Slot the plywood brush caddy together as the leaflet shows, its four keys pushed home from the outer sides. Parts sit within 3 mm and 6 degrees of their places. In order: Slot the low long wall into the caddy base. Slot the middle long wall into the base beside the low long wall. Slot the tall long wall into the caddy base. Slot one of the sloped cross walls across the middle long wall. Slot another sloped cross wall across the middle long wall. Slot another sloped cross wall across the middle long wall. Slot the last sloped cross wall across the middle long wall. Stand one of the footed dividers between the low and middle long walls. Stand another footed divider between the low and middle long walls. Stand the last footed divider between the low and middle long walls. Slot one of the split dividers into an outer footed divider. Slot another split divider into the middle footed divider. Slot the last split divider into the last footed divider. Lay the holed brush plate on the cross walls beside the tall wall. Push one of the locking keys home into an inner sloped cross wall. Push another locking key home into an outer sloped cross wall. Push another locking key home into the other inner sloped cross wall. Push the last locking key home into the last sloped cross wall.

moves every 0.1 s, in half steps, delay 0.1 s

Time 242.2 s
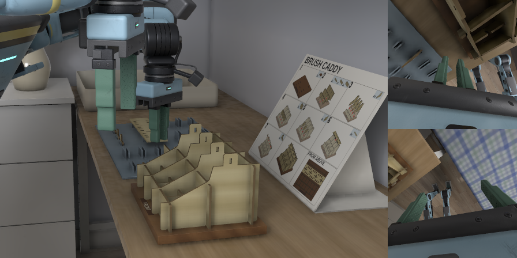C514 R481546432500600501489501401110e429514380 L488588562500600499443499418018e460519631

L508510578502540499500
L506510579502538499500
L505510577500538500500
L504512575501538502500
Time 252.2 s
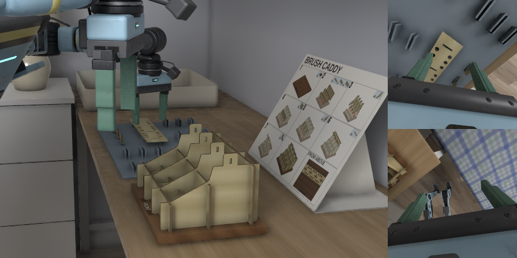C514 R481546432500600501489501401110e429514380 L476597646500600499419500442076e400545657

L487516601500534500500e484506499
L489522589502534499500e496502500
L495530555502532499500
L499532522502528499500
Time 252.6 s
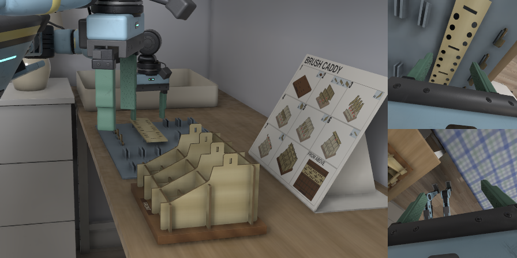C514 R481546432500600501489501401110e429514380 L474600665500600499408500461076e397545657

L502520504502516499500
hold
L500502500
hold
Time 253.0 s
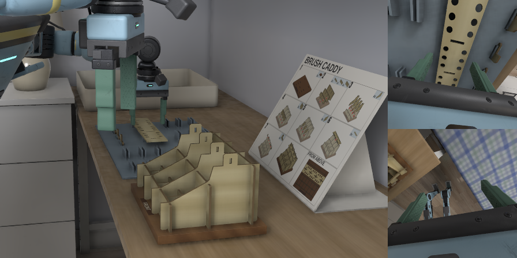C514 R481546432500600501489501401110e429514380 L474605668500600500404500473076e398545657

L500502500
L499514498499500498500
L496526497500498496500
L497524499
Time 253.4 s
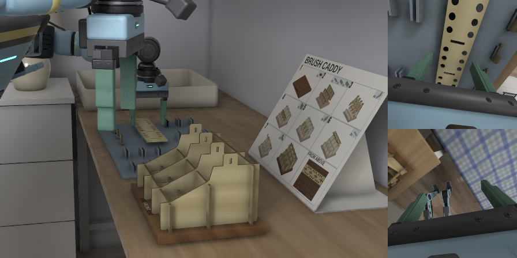C514 R481546432500600501489501401110e429514381 L474606667501600500404501473076e397545657

L500512500
hold
hold
L500500500500500500460
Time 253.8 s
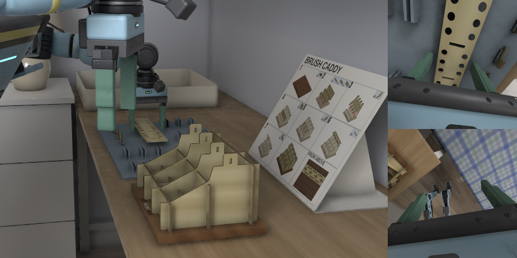C514 R481546432500600501489501401110e429514381 L473609667502600500404502472076e397545657

L500500500500500500460
L500500500500500500460
L500500500500500500460
L500500500500500500490
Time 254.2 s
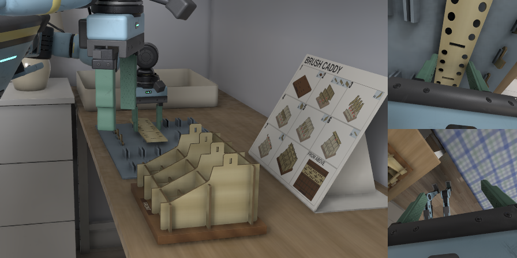C514 R481546432500600501489501401110e429514380 L473609667502600500404502472057e397545657

L500500500500500500490
L500500500500500500490
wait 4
L500474500
L502446495e497506499
L509438467
L521444437
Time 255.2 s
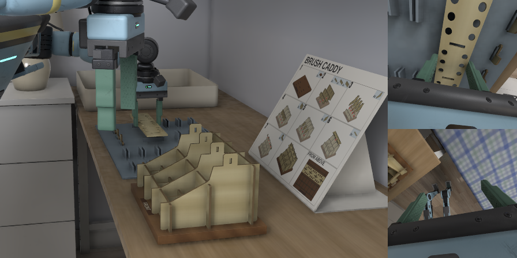C514 R481546432500600501489501401110e429514381 L474604667502600500404502472057e396546657

L527454417
L529462407
L530466404
L533466405
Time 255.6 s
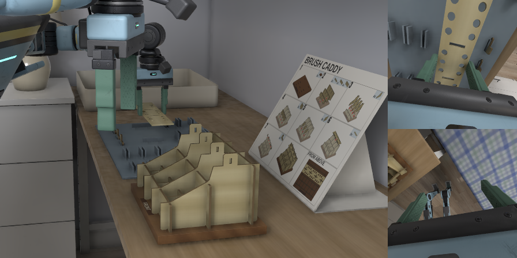C514 R481546432500600501489501401110e429514380 L479592648502600500404502472057e403542657

L532466403
L530466404
L529464405
L530462404
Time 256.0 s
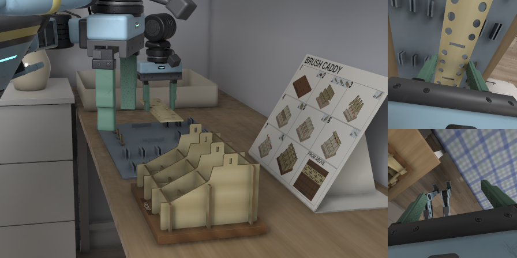C514 R481546432500600501489501401110e429514380 L486585627502600500404502472057e416536656

L533462405501502502500
Re500500500 L533464405e577456475
L530466404498500501500e574452470
L530466404e575454463
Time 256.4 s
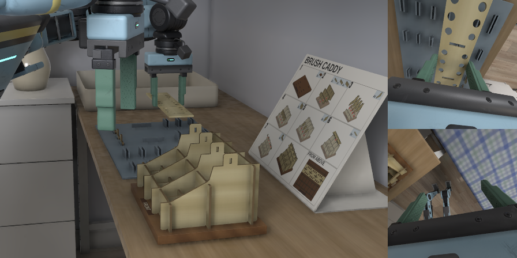C514 R481546432500600501489501401110e429514381 L491578609501600501404501473057e429530653

L531472402e575460458
L533476401e578458449
L531480402
L532484399
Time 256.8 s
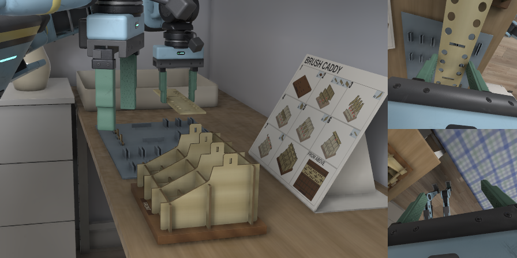C514 R481546432500600501489501401110e429514381 L498571587500600500404501472057e445520643

L532492399
L532496399e567474427
L532494397e562472420
L532492399500502500500
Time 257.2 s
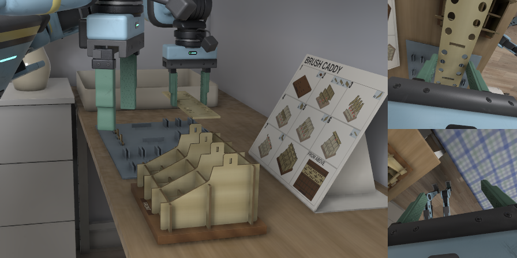C514 R481546432500600501489501401110e429514381 L504569565500600500404500472057e460514628

L532492399
L531492400500500500500
L531492400e541488408
L530496402e536492406
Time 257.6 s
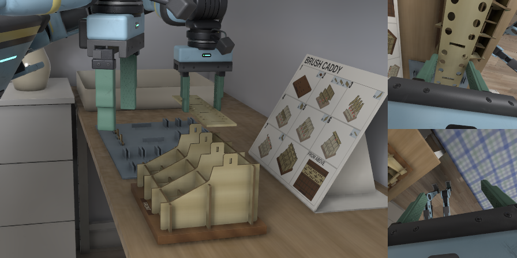C514 R481546432500600501489501401110e429514381 L512567540500600501404500473057e474510603

L525510420e526502424
L519526445
L510532473
L504528494
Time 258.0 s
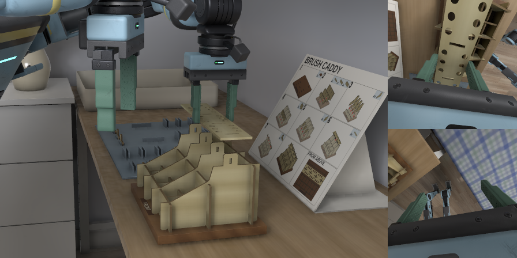C514 R481546432500600501489501401110e429514380 L516569526500600501404500473057e478511592

L501518502
hold
L500500500
hold
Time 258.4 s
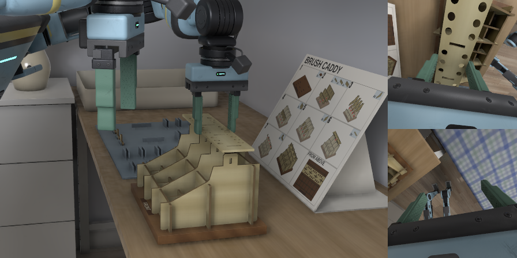C514 R481546432500600501489501401110e429514381 L517573525500600500404500473057e479514591

L498500501
L495504498499500498500
L491508495498500496500
L491510495
L496510497
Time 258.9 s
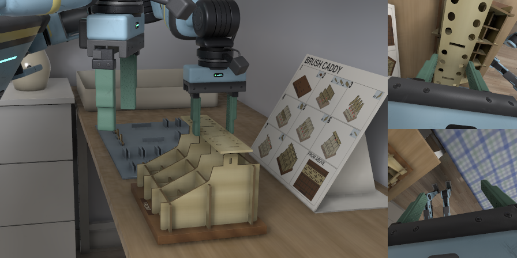C514 R481546432500600501489501401110e429514381 L516574524501600500404501473057e479514592

L500514500
L500520500
L500524500
L500526500
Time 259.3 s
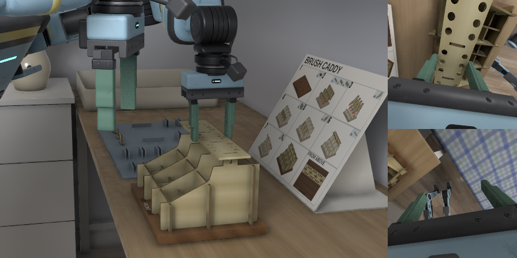C514 R481546432500600501489501401110e429514381 L515578524502600500404501473057e480516592

L500516500
hold
L500500500
hold
L500500500500500500511
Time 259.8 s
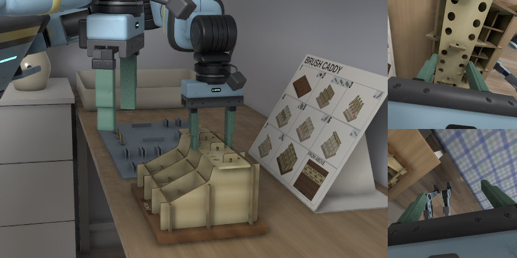C514 R481546432500600501489501401110e429514381 L515581524502600500404501473057e480517592

hold
hold
hold
L500496500
L500474500e494478501
